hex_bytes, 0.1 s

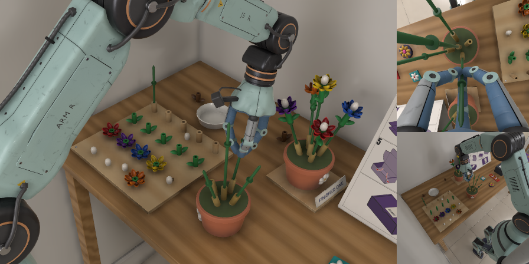R 99 705 792, -18 95 -25, -2 25 97, 0, tips 0 -9 146, 6 3 146, -7 4 146. Base. Camera 1658, 1 64 77, 100 -2 0

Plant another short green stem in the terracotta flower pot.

8037FD855800800800FFF800800800800800800800800800800800800
